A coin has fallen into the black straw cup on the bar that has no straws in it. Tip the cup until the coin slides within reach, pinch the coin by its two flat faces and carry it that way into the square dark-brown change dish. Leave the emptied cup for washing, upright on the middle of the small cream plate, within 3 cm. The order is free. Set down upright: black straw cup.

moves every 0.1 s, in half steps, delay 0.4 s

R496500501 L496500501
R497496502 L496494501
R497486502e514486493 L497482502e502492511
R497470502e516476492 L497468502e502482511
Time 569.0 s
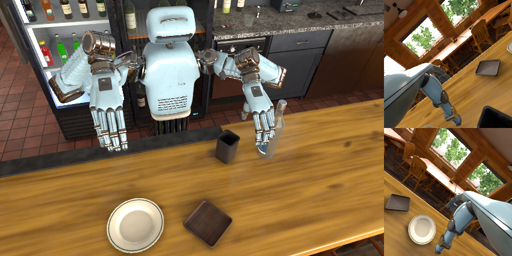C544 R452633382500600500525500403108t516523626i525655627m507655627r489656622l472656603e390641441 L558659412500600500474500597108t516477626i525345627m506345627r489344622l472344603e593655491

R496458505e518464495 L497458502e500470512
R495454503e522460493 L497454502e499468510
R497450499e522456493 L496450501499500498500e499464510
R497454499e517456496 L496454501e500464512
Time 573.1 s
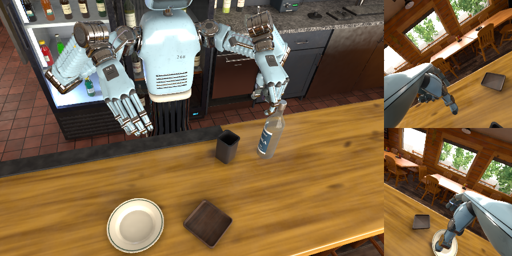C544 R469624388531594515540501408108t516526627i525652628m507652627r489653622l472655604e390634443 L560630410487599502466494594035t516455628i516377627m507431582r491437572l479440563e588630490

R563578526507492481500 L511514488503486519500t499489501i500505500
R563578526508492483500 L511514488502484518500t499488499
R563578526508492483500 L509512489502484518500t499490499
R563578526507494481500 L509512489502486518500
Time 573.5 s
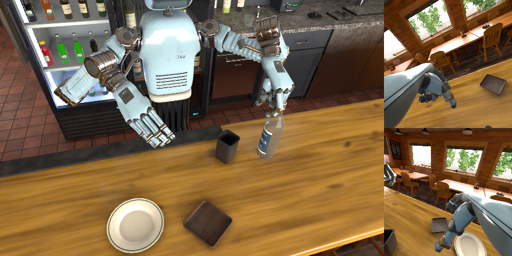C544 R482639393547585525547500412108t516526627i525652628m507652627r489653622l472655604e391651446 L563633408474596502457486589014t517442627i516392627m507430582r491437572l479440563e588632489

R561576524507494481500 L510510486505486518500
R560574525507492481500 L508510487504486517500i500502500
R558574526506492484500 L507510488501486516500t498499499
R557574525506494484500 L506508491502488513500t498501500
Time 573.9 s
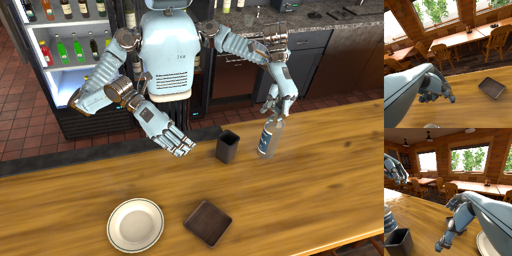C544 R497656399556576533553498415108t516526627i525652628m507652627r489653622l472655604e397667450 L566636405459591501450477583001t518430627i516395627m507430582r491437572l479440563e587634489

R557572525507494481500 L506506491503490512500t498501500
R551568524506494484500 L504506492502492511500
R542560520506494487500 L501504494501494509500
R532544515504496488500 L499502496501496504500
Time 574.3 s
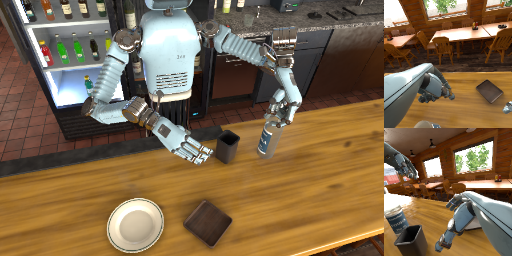C544 R512672405564566540557495418108t516526627i525652628m507652627r489653622l472655604e405681457 L568638402447585498445468577000t518424626i517396627m507432582r491437572l479440563e586636487

R518530510503498493500 L498502497499496503500
R508516504502498496500
hold
hold
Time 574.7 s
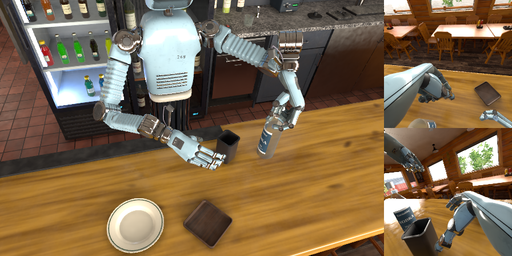C544 R524686410569555547561491421108t516526627i525652628m507652627r489653622l472655604e412690463 L569639400440580496444461573000t518424626i517396628m507432582r491437572l479440563e585636486

hold
hold
L497500502
R496502501 L495500503
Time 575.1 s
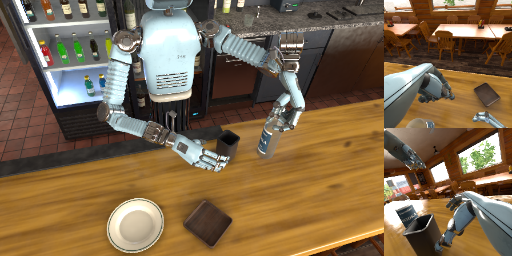C544 R527690412570552549562490422108t516526627i525652628m507652627r489653622l472655604e415692465 L569639399439579495443460572000t518424626i517396628m507432582r491437572l479440563e585636486

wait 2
R497502502i500499500m500499500r500499500
R503506508t500504500i500496500m500495500r500495500l500497502
R513514516i500496500
R526524528t500504500i500496500m500495500r500495500l500496501
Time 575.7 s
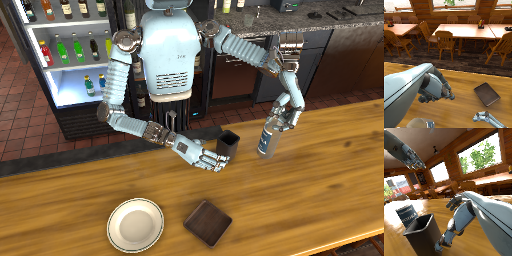C544 R527690412570552549562490422108t516526627i525652628m507652627r489653622l472655604e414692465 L569639400439579495443461572000t518424626i517396628m507432582r491437572l479440563e585636486

R535532539500502500500t500502502i500497500m500497500r500497500l500497500
R539532541t500503501
R536530541t500503501i500500499
R529524533t500504501i500498500m500499500
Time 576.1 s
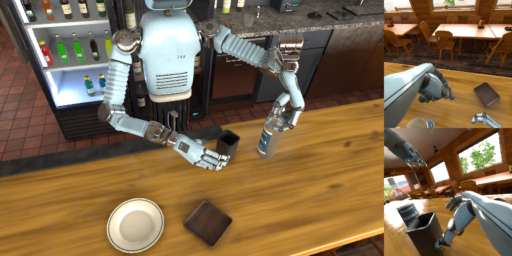C544 R530692414570552549562490422102t516529627i525648628m506648627r489648622l472652606e415693466 L569639400439579495443461572000t518424626i517396628m507432582r491437572l479440563e585636486

R521514525t500501499i500499500
R514510517t500501500
R508506512t500500497
hold
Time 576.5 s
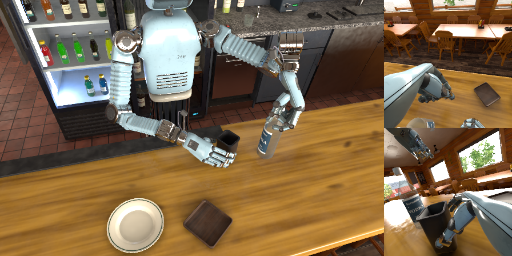C544 R539699423571552548561490421097t516532628i525646627m506646627r489646622l472649606e421698472 L569639400439579495443460572000t518424626i517396628m507432582r491437572l479440563e585636486

hold
Rt500501500
hold
Rt500505501i500495500m500495500r500495500l500495500
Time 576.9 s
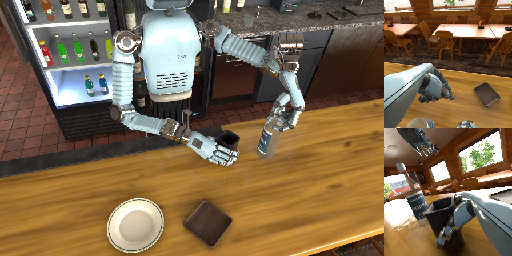C544 R542700427571552548561490421096t516532627i525645627m506645627r489646622l472649606e424700475 L569639400439579495443460572000t518424626i517396628m507432582r491437572l479440563e585636486

hold
Ri500495500m500495500r500495500l500495500
Rt500505500i500495500m500495500r500495500l500496500
Rt500499500i500495500m500495500r500495500l500495500
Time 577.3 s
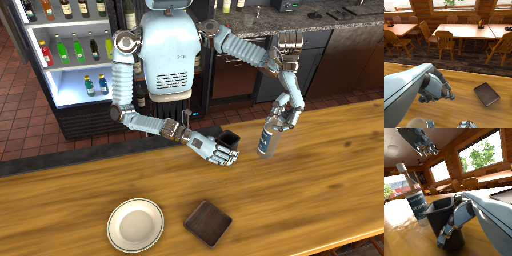C544 R542700426571552548561490421095t516533626i525645627m506645627r489646622l472649606e424700475 L569639400439579495443461572000t518424626i517396628m507432582r491437572l479440563e585636486

Ri500495500m500495500r500495500l500496500
Ri500495500m500495500r500495500l500496500
Rt500499500i500495500m500495500r500495500l500496500
Ri500495500m500495500r500495500l500496500
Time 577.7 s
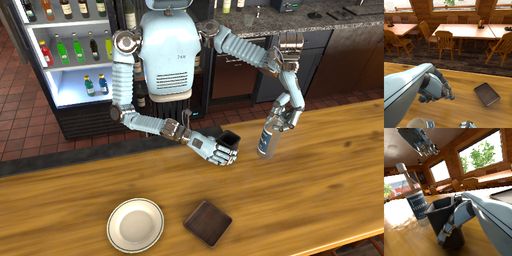C544 R542700427571552548561490421082t516539627i525637627m506638627r489639622l472641607e424700475 L569639400439579495443460572000t518424626i517396628m507432582r491437572l479440563e585636486

Ri501500500m501500500r500494500l500494499
Rt500508501i500495500m500498500r500498500
Rt500517502i499490501m500495500r500497500
Rt500523502i499485500m500492500r500496500
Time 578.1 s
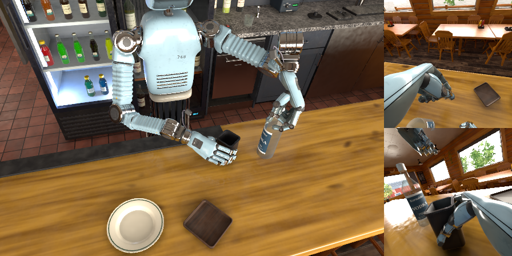C544 R542700426571552548561490421079t516536627i525632627m506632627r489633622l472635607e424700475 L569639400439579495443460572000t518424626i517396628m507432582r491437572l479440563e585636486

Ri499485500
Rt500520500i499482499m500490499l500498500
Rm500489499r500494501
Rt500518500
Rr500494501 L496502501501500502500
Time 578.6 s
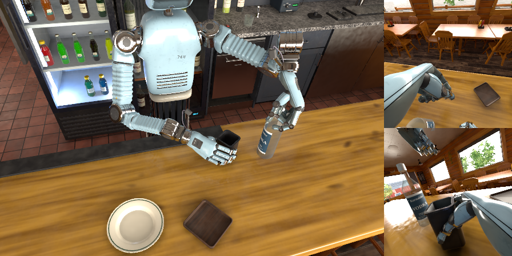C544 R542700427571552548561490421071t516543629i525631627m507631627r489632622l472630606e424700475 L569639400439579495443461572000t518424626i517396628m507432582r491437572l479440563e585636486

R496496498 L493506500501496504500
R495486496 L487514502501494509500
R491472489498500501500 L479526504503488515500
R488462482495502503500 L472538504505482523500
R480460470488504508500 L463548503505478530500
R475462459481506510500 L458552501506474534500
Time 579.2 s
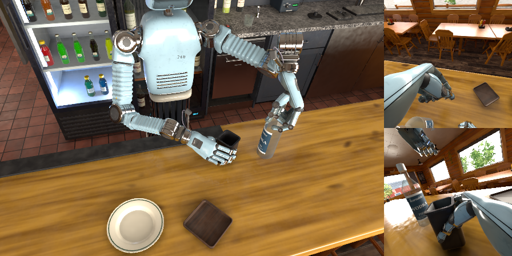C544 R542700426570552548561490421072t516543629i525631627m507631627r489633623l472628606e424700475 L569640400437577494443459571000t518424626i517396628m507432582r491437572l479440563e585637486

R470468450472508516500 L456554503507472536500
R468474447468512521500 L456554503507472536500
R467478443465512523500 L458552501507472536500
R470478443465512523500 L461550499508472538500
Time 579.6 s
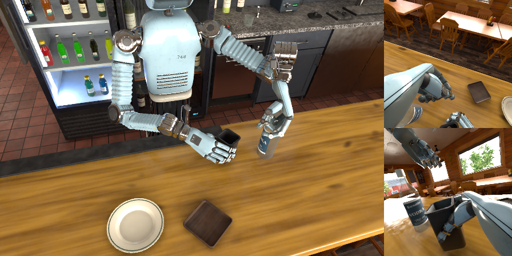C544 R539692421569558543560488421071t516543629i525631627m507631627r489632623l472628606e424697471 L562648400424564486442445561000t518424626i517396628m507432582r491437572l479440563e584644487

R470480443465512523500 L462548496508474538500
R468480444464512521500 L462546496507474536500
R468480444464512521500 L462546494507472536500
R468482444465512523500 L464544493507472536500
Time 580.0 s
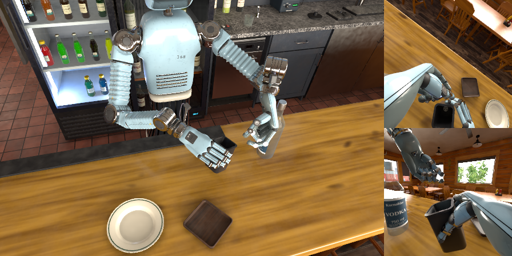C544 R532687407561577520556477420071t516543629i525631627m507631627r489632623l472628606e422693465 L552659399414542471449427545000t518424626i517396628m507432582r491437572l479440563e580657488

R468484444466512525500 L466542491507472536500
R469484446466510525500 L467542490506472534500
R473484448469506525500 L470540491506474534500
R474484450473504528500 L471538488506474534500
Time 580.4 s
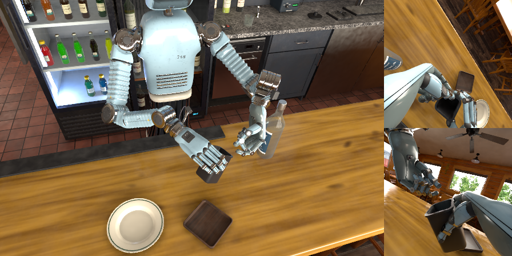C544 R525683393547588493553465423071t516543629i525631627m507631627r489632623l472628606e421689460 L545668397413519454464412531000t518424626i517396628m507432582r491437572l479440563e575669490

R476486453477502530500 L470536484507478529500
R476488456479500530500 L468532480505482523500
R476488456479498530500 L466526474503488515500
R477488458482498531500 L464520471500494507500
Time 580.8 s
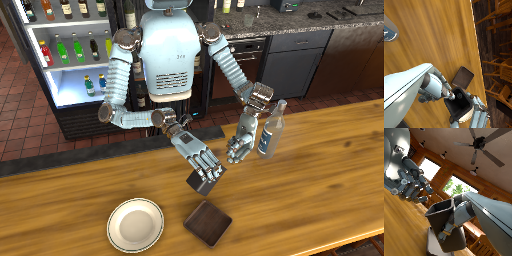C544 R518680380528591468556458429071t516543629i525631627m507631627r489632623l472628606e420684455 L539676394422499437485403521000t518424626i517396628m507432582r491437572l479440563e567679493

R479490461483498528500 L467514472
R484492468485498524500 L472512475
R487494477489498517500 L480508484
R491494487494500509500t502518501i499481500m499490500r500496500 L486504490e502492499
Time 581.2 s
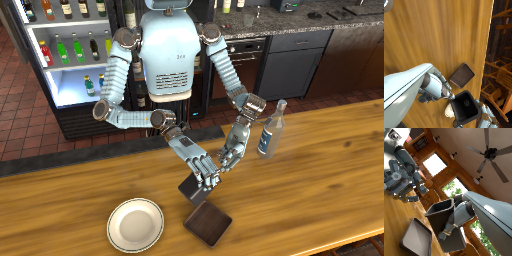C544 R513678369507588454566462436071t516543629i525631627m507631627r489632623l472628606e419676448 L532682388431489428498401517000t518424626i517396628m507432582r491437572l479440563e559685492

R495496496498500504500
R498496501498500501500 L497500502
R497500502
hold
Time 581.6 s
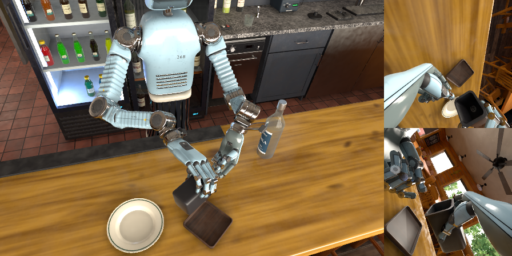C544 R509676362493584446573467440071t516543629i525631627m507631627r489632623l472628606e418669443 L527684383432489428498401517000t518424626i517396628m507432582r491437572l479440563e555685489

hold
hold
R498498501498500501500 L492496496
R499498503497500502500 L487492487
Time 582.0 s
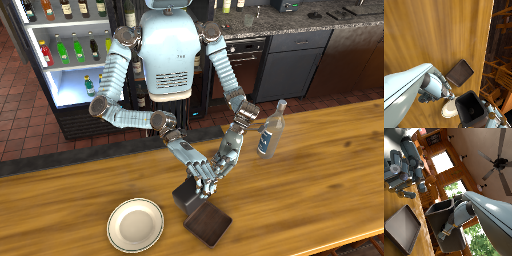C544 R509676361492583445573468440069t517545630i525631628m506631628r488631623l472628606e418668443 L527684383432489428498401517000t518424626i517396628m507432582r491437572l479440563e555684489

R499498503497500502500 L480490480500502500500
R498498504496500505500 L475486476500504500500
R498496504496500505500t499516499r501496500 L474486474502504499500
R499494503496500505500 L475484476501504497500
R501494504493500507500 L481488482499502498500
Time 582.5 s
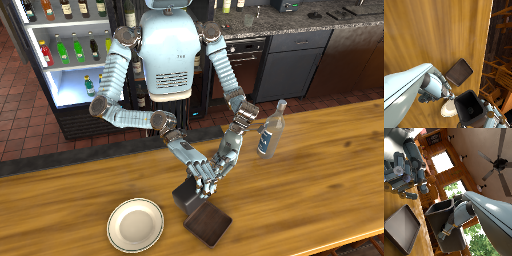C544 R509675361491582444574467441069t517545630i525631628m506631628r488631623l472628606e419668443 L526684381432489428498401517000t518424626i517396628m507432582r491437572l479440563e554683488

R502494506491500508500 L488492489
R504494507489500512500 L492496496
R505492508487500516500
R505492508485500517500
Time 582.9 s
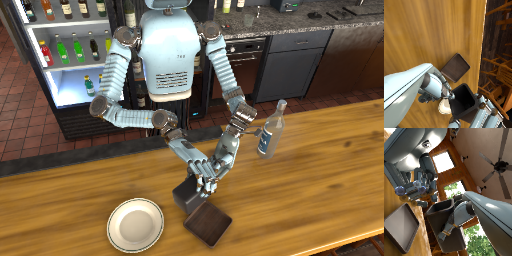C544 R509675362488581442575468441071t517543629i525631628m506631628r489631623l472628606e419668443 L521681376429490430498401517000t518424626i517396628m507432582r491437572l479440563e552679481

R503492508485500517500
R503494508487500513500
R504494507489498512500
R504494507489500512500
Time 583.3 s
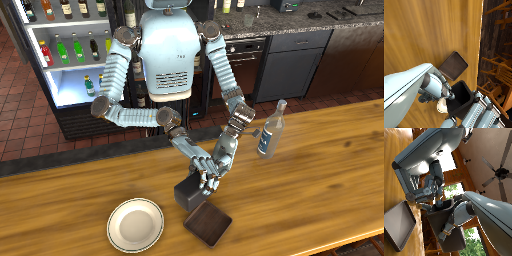C544 R510673362481574435577471444072t516542628i525631628m506631628r489631623l472628606e420668443 L519680374429489430498401517000t518424626i517396628m507432582r491437572l479440563e551678480

R502496506491500511500
R503498508492500510500
R502496506491500508500
R501496504493500507500
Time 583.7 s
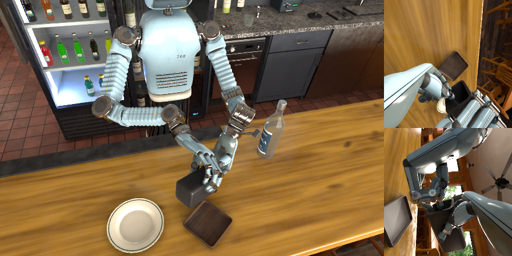C544 R511672363474564428581474447072t516542628i525631628m506631628r489631623l472628606e422667442 L519680374429489430498401517000t518424626i517396628m507432582r491437572l479440563e551678480

R501498504494500506500
hold
hold
hold
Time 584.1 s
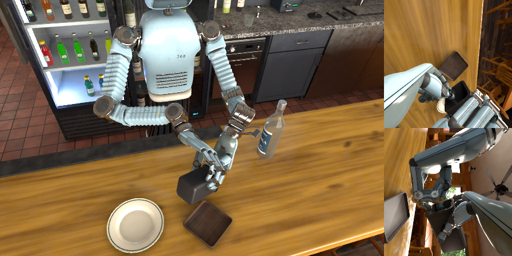C544 R512670364469557424583477449072t516542628i525631628m506631628r489631623l472628606e423667442 L519680374429489430498401517000t518424626i517396628m507432582r491437572l479440563e551678480

hold
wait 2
R498498504497500502500
R501498504494500506500
R501498504494500506500
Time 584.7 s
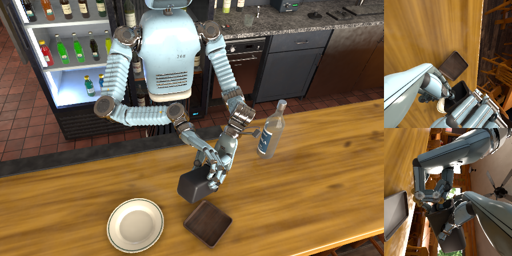C544 R513670365467554423583478449072t516542628i525631628m506631628r489631623l472628606e424667442 L519680374429489430498401517000t518424626i517396628m507432582r491437572l479440563e551678480

R501498504494500506500 L498502501
R501498504496500505500 L499502503
L499504506
L500504507
L502504506
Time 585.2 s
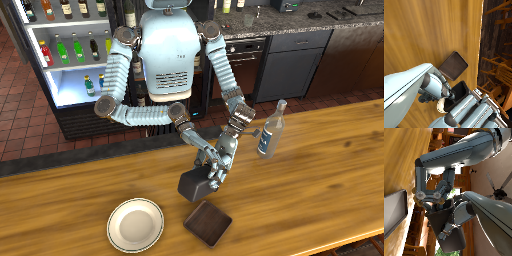C544 R513670365466551421584479450072t516542628i525631628m506631628r489631623l472628606e424667442 L519680374429489430498401517000t518424626i517396628m507432582r491437572l479440563e551678480

L501504504501502502500
hold
R496500501 L498502501
R494500499501500497500
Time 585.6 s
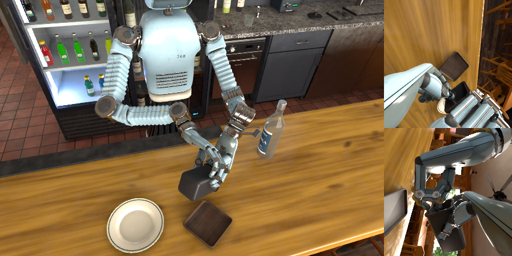C544 R513670365464549420584480450072t516542628i525631628m506631628r489631623l472628606e425667441 L520680375429489430498401517000t518424626i517396628m507432582r491437572l479440563e551679481

R491502497508500490500
R487504494515500483500
R485506491518500481500
R486508490519500478500
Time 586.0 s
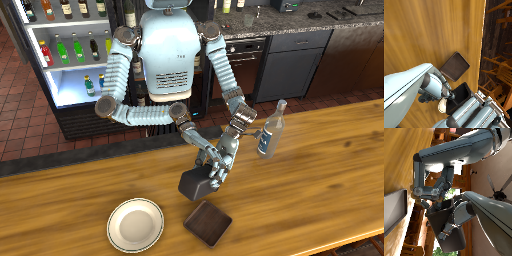C544 R513670365464549420584480450072t516542628i525631628m506631628r489631623l472628606e425667441 L520681375429489431499401517000t518424626i517396628m507432582r491437572l479440563e551679481

R487508492517500482500
R489504495513500487500
R493500497506500491500
hold
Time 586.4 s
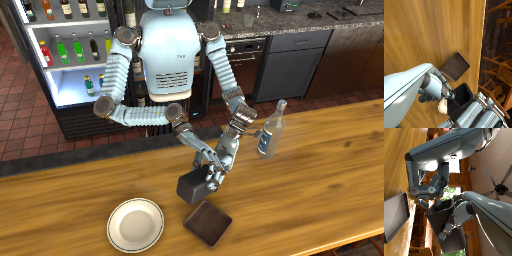C544 R512671364470560426582476448072t516542628i525631628m506631628r489631623l472628606e423667442 L520681375429489431499401517000t518424626i517396628m507432582r491437572l479440563e551679481

hold
L498500504501500497500
R497500502 L498500504502498496500
L498500501507498493500
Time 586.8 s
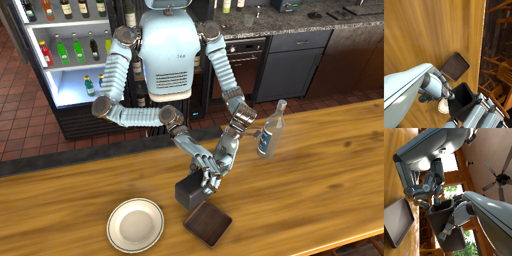C544 R510673363478570432579472445072t516542628i525631628m506631628r489631623l472628606e421668443 L520681375429489431499401517000t518424626i517396628m507432582r491437572l479440563e551679481

L496502498511498488500
L493506497515498483500
L490506499518498481500
L489506498517498482500
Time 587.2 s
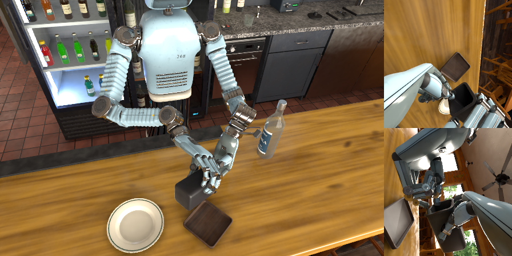C544 R511673363478570432579472445072t516542628i525631628m506631628r489631623l472628606e421668443 L520681376429491430497401516000t518424626i517396628m507432582r491437572l479440563e551679481

L488504496513498484500
L489502495511500488500
L489498495507500493500
L489498495504500495500
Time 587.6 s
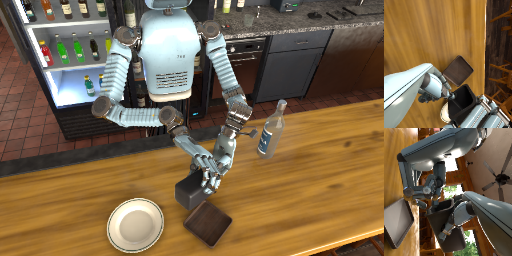C544 R510673363478570432579472445072t516542628i525631628m506631628r489631623l472628606e421668443 L520683375430507429486401505000t518425626i517396628m507432582r491437572l479440563e551673476

L491498497
hold
hold
hold
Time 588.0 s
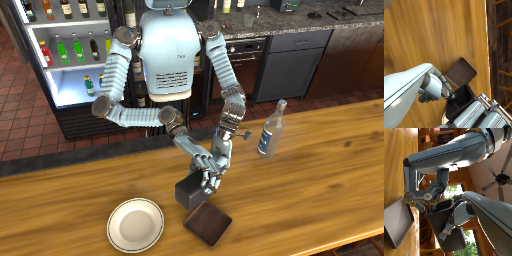C544 R510673363478570432579472445072t516542628i525631628m506631628r489631623l472628606e421668443 L518684374431519430477403497000t518425626i517396628m507432582r491437572l479440563e548668471

Lt498495500i501505500
hold
Lt498497500
Lt498500500i500505500
Lt498493498i500505500
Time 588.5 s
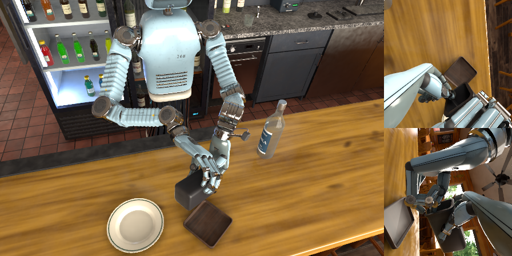C544 R511673363478570432579472446072t516542628i525631628m506631628r489631623l472628606e421668443 L517684373432520430476403496000t518424626i517396628m507432582r491437572l479440563e548667470

Li500505500
Lt499496499i500501500
Lt499495498i501504498m500503498r500500498l501500499
Lm500502497r500500497l501500498
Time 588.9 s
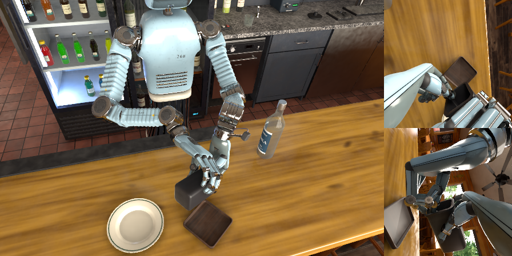C544 R510673363478570432579472446072t516542628i525631628m506631628r489631623l472628606e421668443 L517684373432520430476403496000t518424627i518401628m507429582r491437572l479440563e548667470

Li500504499r500500497l501500497
Lt498495498i500504499r499500497
Li500505499m500502497l500500498
L499500503502500499500t499495498r499500498
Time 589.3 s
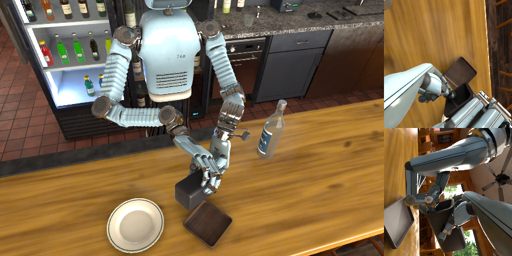C544 R510673363478570432579472446072t516542628i525631628m506631628r489631623l472628606e421668443 L517684373432520430476403496000t518420626i518403627m507429581r491437571l480439562e548667470

L503502508t499494498i501506499m500502496r500500498l501500499
L508502512i501506499l501500499
R496498501502500499500 L514504517i501507498r500499498l501500499
R493498500502500496500 L519506521t499492497l501500499
